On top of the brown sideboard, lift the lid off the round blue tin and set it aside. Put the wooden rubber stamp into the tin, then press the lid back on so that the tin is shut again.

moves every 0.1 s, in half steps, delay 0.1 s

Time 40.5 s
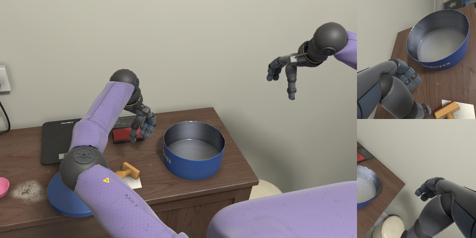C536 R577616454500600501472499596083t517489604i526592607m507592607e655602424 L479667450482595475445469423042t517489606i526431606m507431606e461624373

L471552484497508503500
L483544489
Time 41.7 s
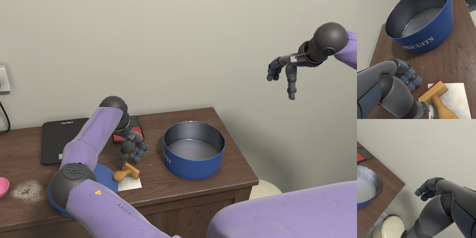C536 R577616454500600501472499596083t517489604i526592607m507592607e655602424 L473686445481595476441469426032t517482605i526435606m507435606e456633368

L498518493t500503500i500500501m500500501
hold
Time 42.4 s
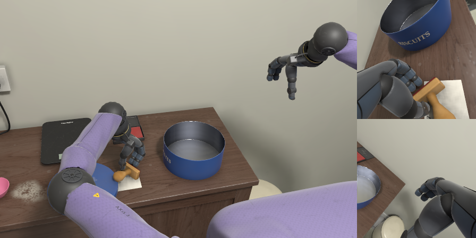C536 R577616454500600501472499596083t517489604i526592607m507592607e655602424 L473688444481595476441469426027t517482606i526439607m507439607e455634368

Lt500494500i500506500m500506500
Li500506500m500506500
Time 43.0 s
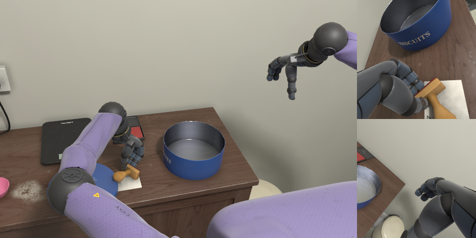C536 R577616454500600501472499596083t517489604i526592607m507592607e655602424 L473688445481595476441469426014t517477606i526447607m507447607e455634368

Lt501485495i500509495m500505497
Lt502479493i500512494m500506497
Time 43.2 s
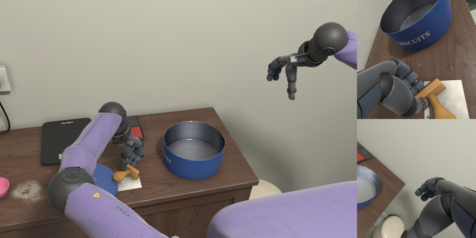C536 R577616454500600501472499596083t517489604i526592607m507592607e655602424 L473688445481595476441469426013t517476606i526448607m507448607e455634368

hold
Lm500506498
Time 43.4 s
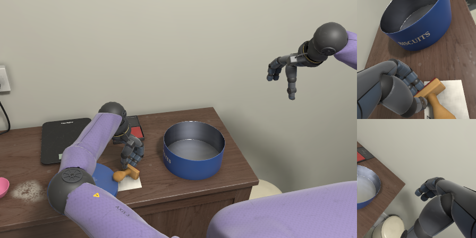C536 R577616454500600501472499596083t517489604i526592607m507592607e655602424 L473688445481595476441469426011t517475605i526448606m507448606e455634368

hold
hold
L501498499
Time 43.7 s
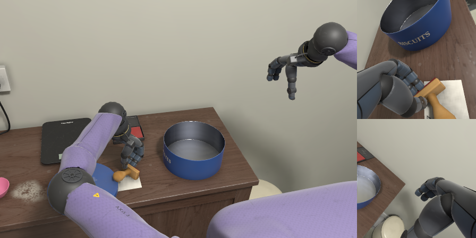C536 R577616454500600501472499596083t517489604i526592607m507592607e655602424 L473688445481595476441469426011t517475605i526448606m507448606e455634368

L501490499
L501476499
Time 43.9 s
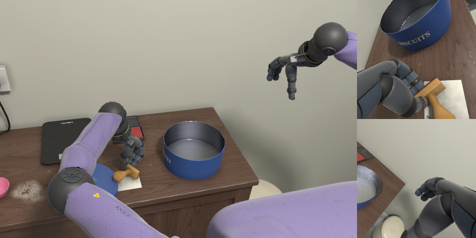C536 R577616454500600501472499596083t517489604i526592607m507592607e655602424 L473687445481595476441469426011t517475605i526448606m507448606e455634367

L501462499e503478500
L510450501504494498500e501472499
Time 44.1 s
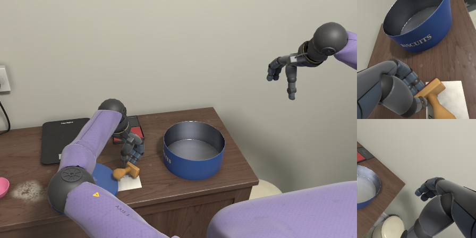C536 R577616454500600501472499596083t517489604i526592607m507592607e655602424 L473683445481595476441469426011t517475605i526448606m507448606e455632367

L517444505507486498500e500474494
L523452508510480495500e498478493
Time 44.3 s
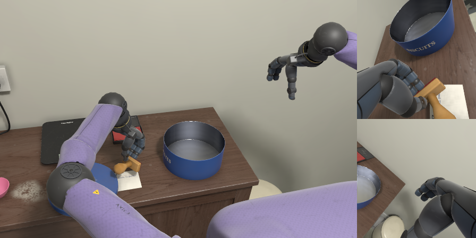C536 R577616454500600501472499596083t517489604i526592607m507592607e655602424 L475677445483596477444472422011t517475605i526448606m507448606e455629367

L527466509513474495500
L530472509513470495500
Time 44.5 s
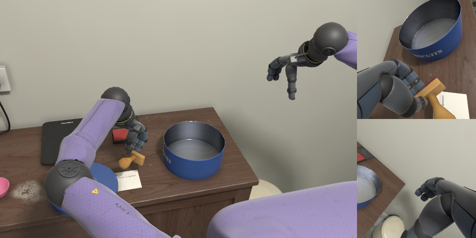C536 R577616454500600501472499596083t517489604i526592607m507592607e655602424 L478673447487597480452476416011t517475605i526448606m507448606e455627365

L532474510514470494500
L530474512515472495500
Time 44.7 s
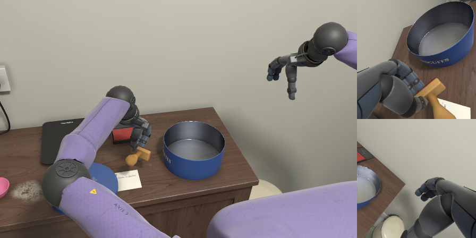C536 R577616454500600501472499596083t517489604i526592607m507592607e655602424 L481670448491598484461482410011t517475605i526448606m507448606e454625364

L532476510515470495500
L534476510514470494500
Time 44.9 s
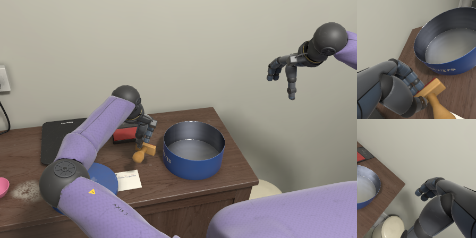C536 R577616454500600501472499596083t517489604i526592607m507592607e655602424 L485667450494599489472488405011t517475605i526448606m507448606e454624363

L534478510513470495500
L533480511513472495500
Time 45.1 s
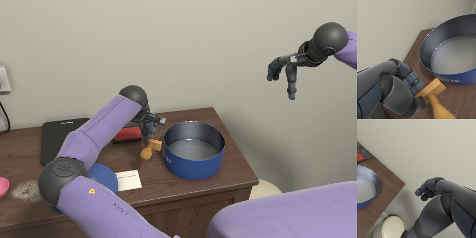C536 R577616454500600501472499596083t517489604i526592607m507592607e655602424 L488665451497600493483493402011t517475605i526448606m507448606e454622363

L537482513513472495500
L555484521508480497500e525476526
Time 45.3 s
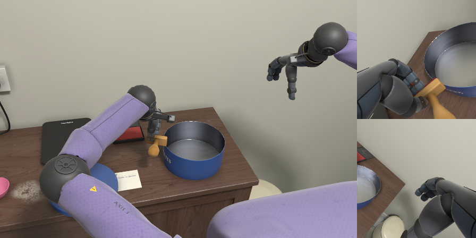C536 R577616454500600501472499596083t517489604i526592607m507592607e655602424 L494662453499600498495498400011t517475605i526448606m507448606e455621364

L573486530504490498500
L586492536503496500500
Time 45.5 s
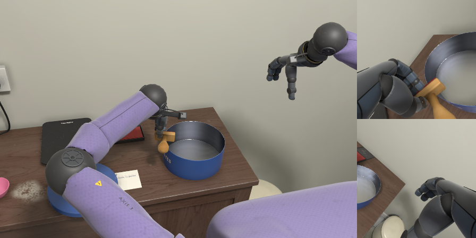C536 R577616454500600501472499596083t517489604i526592607m507592607e655602424 L500661456500600499497499400011t517475605i526448606m507448606e460618369

L591498538
L588502535
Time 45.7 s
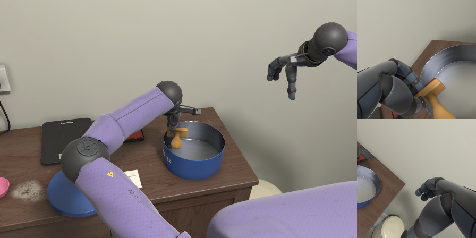C536 R577616454500600501472499596083t517489604i526592607m507592607e655602424 L510661460500600500498500400011t517475605i526448606m507448606e466617375

L579504532e558494549
L560502523e547494535
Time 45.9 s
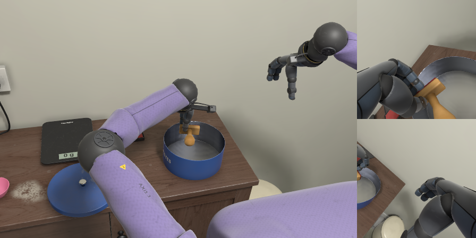C536 R577616454500600501472499596083t517489604i526592607m507592607e655602424 L521661465500600500498500400011t517475605i526448606m507448606e472617381

L539500514e532494521
L517502505e515500511
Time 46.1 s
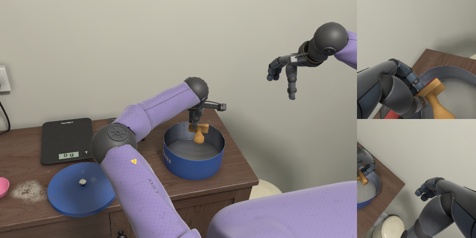C536 R577616454500600501472499596083t517489604i526592607m507592607e655602424 L523661466500600500498500400011t517475605i526448606m507448606e476616383

hold
hold
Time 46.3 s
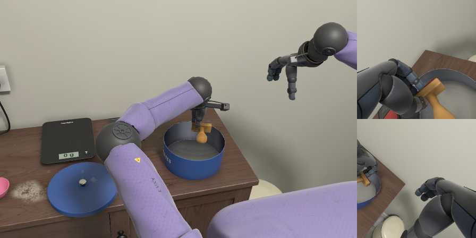C536 R578616454500600501472499596083t517489604i526592607m507592607e655602424 L524661466500600500498500400011t517475605i526448606m507448606e476616384

hold
L501514499
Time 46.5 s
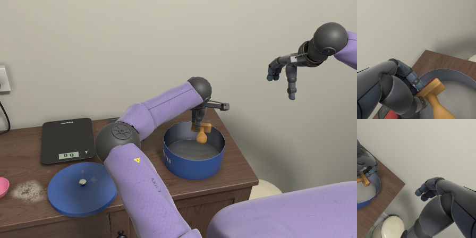C536 R578616454500600501472499596083t517489604i526592607m507592607e655602424 L524661466500600500498500400011t517475605i526448606m507448606e476616384

L501534499
L500556497
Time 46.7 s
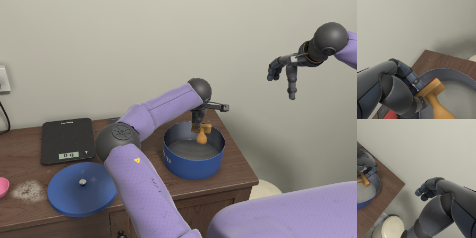C536 R578616454500600501472499596083t517489604i526592607m507592607e655602424 L524665466500600500498500400011t517475605i526448606m507448606e476618384

L499572499
L499580499e499532507
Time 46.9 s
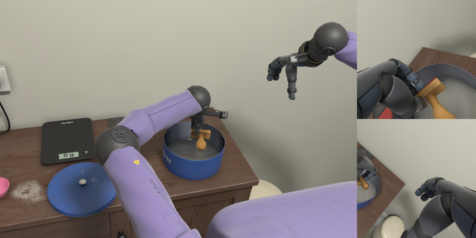C536 R578616454500600501472499596083t517489604i526592607m507592607e655602424 L524672466500600500498500400011t517475605i526448606m507448606e475622385

L500578497
L501560499
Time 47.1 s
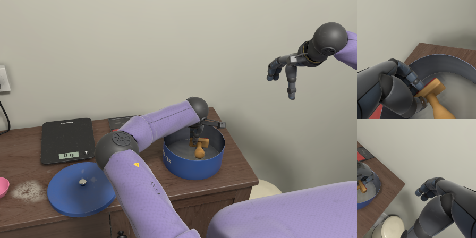C536 R577616454500600501472499596083t517489604i526592607m507592607e655602424 L524681466500600500498500400011t517475605i526448606m507448606e475625385

L501546499
L500530500
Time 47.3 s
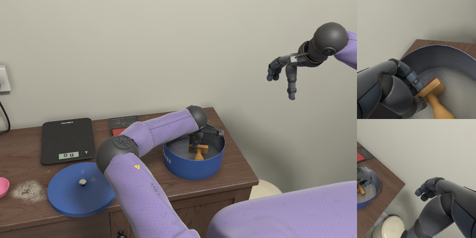C536 R577616454500600501472499596083t517489604i526592607m507592607e655602424 L524686466500600500498500400011t517475605i526448606m507448606e475628386

L500522497
L500512497
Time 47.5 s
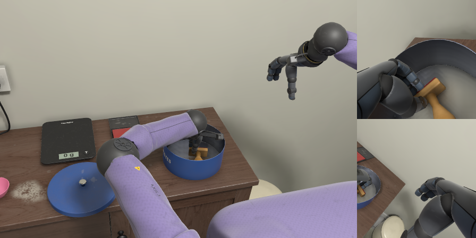C536 R577616454500600501472499596083t517489604i526592607m507592607e655602424 L524688467500600500498500400011t517475605i526448607m507448607e475629386

hold
L500510497
hold
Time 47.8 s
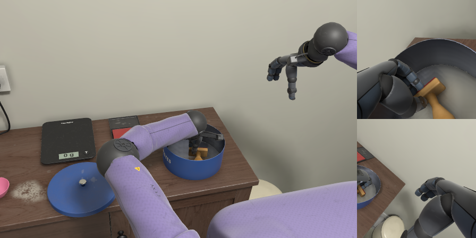C536 R578616454500600501472499596083t517489604i526592607m507592607e655602424 L524688467500600500498500400012t517475605i526447607m507447607e475629386

Lt501486496i500510496m500505498
L500506497t500495499i500503499m500502499
L500502497t500501500i500499500m500499500
L500500497t500503500i500497500m500497500
L500496497t500505500i500495500m500495500
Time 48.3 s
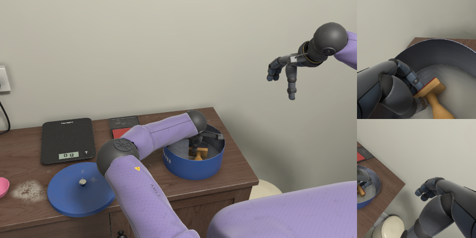C536 R578616454500600501472499596083t517489604i526592607m507592607e655602424 L524688466500600500498500400015t517477605i526446607m507446607e475629386

L500490497t500517500i500482500m500485500
L500484497t500514500i500484500m500484500
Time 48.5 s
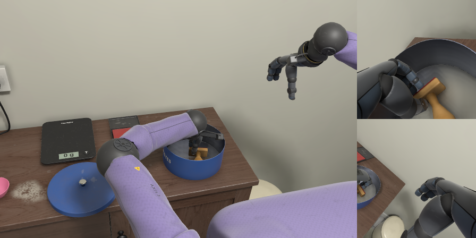C536 R578616454500600501472499596083t517489604i526592607m507592607e655602424 L524687466500600500498500400026t517482606i526440607m507440607e475629386

L500470497t500509500i500489500m500489500
L501452499
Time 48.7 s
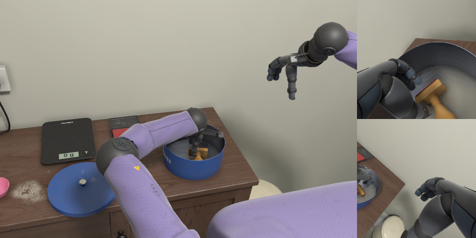C536 R577616454500600501472499596083t517489604i526592607m507592607e655602424 L524684466500600500498500400045t517490606i526430607m507430607e475627386

L500428497e503462494
L493414493e498452487
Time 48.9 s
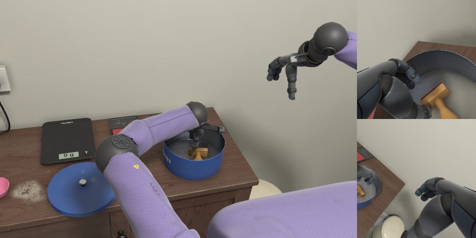C536 R577616454500600501472499596083t517489604i526592607m507592607e655602424 L524676466500600500498500400046t517491606i526429607m507429607e475623385

L467426480
L438452464
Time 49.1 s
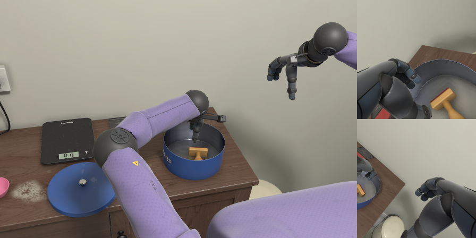C536 R578616454500600501472499596083t517489604i526592607m507592607e655602424 L521668465500600500498500400046t517491606i526429607m507429607e473619382

L416478455
L410496450e435506437
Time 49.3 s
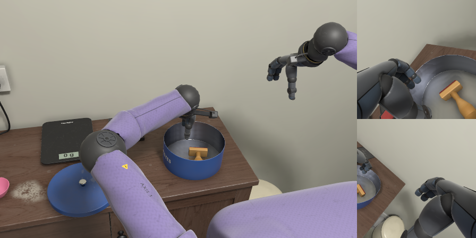C536 R577616454500600501472499596083t517489604i526592607m507592607e655602424 L509665459500600500498500400046t517491606i526429607m507429607e466619376

L409506448e438508432
L408510450e444514431
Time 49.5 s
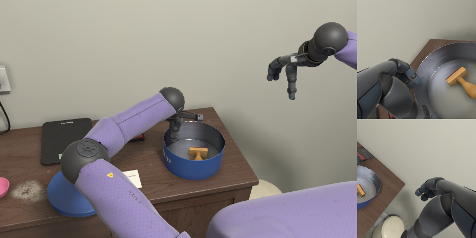C536 R577616454500600501472499596083t517489604i526592607m507592607e655602424 L501665455500600500498500400046t517491606i526429607m507429607e459619368

L408514450e449518431
L408518450e455520431
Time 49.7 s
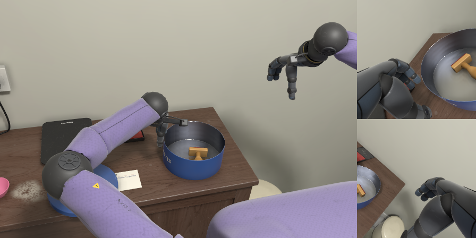C536 R577616454500600501472499596083t517489604i526592607m507592607e655602424 L491666449500600500498500400046t517491606i526429607m507429607e453621361

L410522450e461520431
L412526451
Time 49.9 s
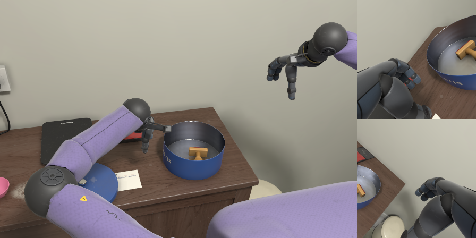C536 R577616454500600501472499596083t517489604i526592607m507592607e655602424 L481668444500600500498500400046t517491606i526429607m507429607e448624353

L410528452
L410526452
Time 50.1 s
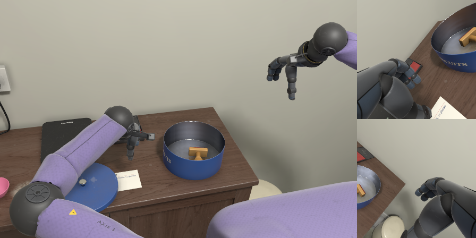C536 R577616454500600501472499596083t517489604i526592607m507592607e655602424 L471671439500600500498500400046t517491606i526429607m507429607e445627345

L410526450
L412528451
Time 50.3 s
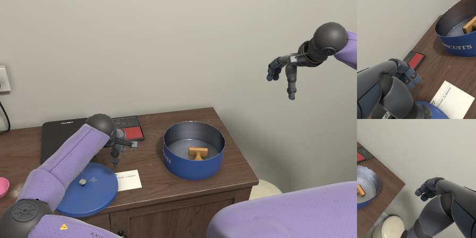C536 R577616454500600501472499596083t517489604i526592607m507592607e655602424 L461674434500600500497500400046t517491606i526429607m507429607e442630338

L415526454e490516449
L423524459e494510459
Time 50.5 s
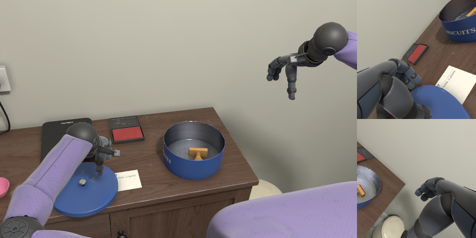C536 R577616454500600501472499596083t517489604i526592607m507592607e655602424 L451677429500600500497500400046t517491606i526429607m507429607e441632332

L442518468
L464512477
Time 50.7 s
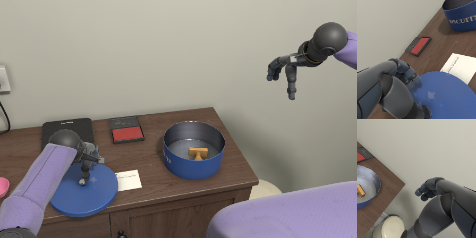C536 R577616454500600501472499596083t517489604i526592607m507592607e655602424 L444679425500600500497500400046t517491606i526429607m507429607e441633328

L484506491
hold
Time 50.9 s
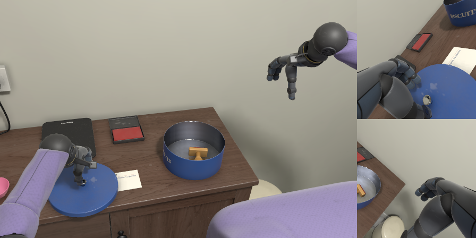C536 R577616454500600501472499596083t517489604i526592607m507592607e655602424 L442680424500600500497500400046t517491606i526429607m507429607e440633327

L501500499
hold
hold
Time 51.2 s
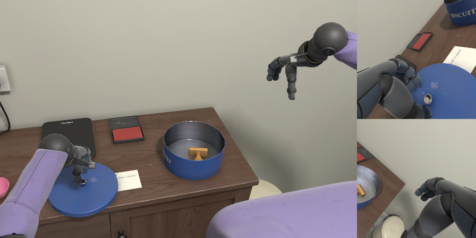C536 R577616454500600501472499596083t517489604i526592607m507592607e655602424 L442680424500600500498500400046t517491606i526429607m507429607e440633327

hold
hold
L503502500
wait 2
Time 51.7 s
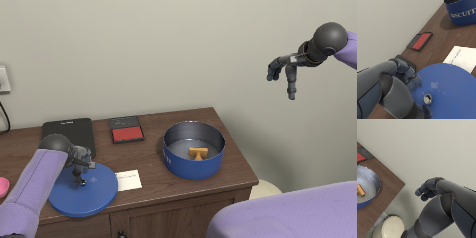C536 R577616454500600501472499596083t517489604i526592607m507592607e655602424 L442680424500600500497500400046t517491606i526429607m507429607e440633327

hold
L503512494t500494500i500505500m500505500
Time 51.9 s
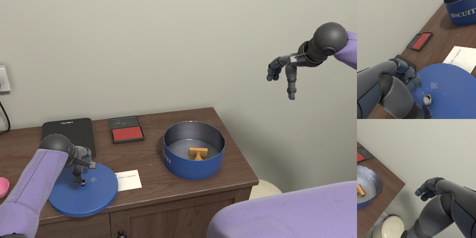C536 R577616454500600501472499596083t517489604i526592607m507592607e655602424 L442680424500600500498500400046t517491606i526429607m507429607e440633327

L501526493
L500532494t500494500i500506499m500506499
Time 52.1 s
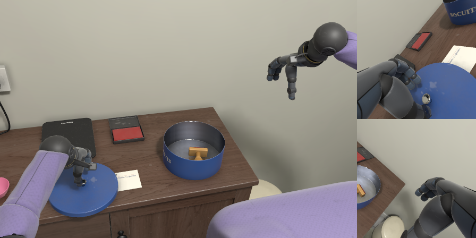C536 R577616454500600501472499596083t517489604i526592607m507592607e655602424 L442683424500600500498500400039t517487606i526432607m507432607e440634327

L500530497t500499500i500501499m500501499
L500524497t500495499i500504499m500502499
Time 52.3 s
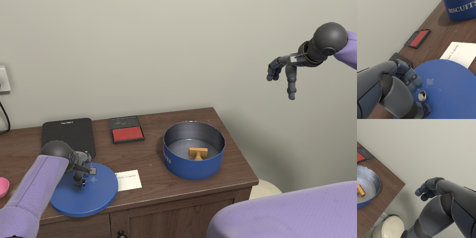C536 R577616454500600501472499596083t517489604i526592607m507592607e655602424 L442686423500600500497500400035t517485606i526435606m507435606e440635327

L501518499t500498500i500502500m500502500
L501512499t500495499i500505499
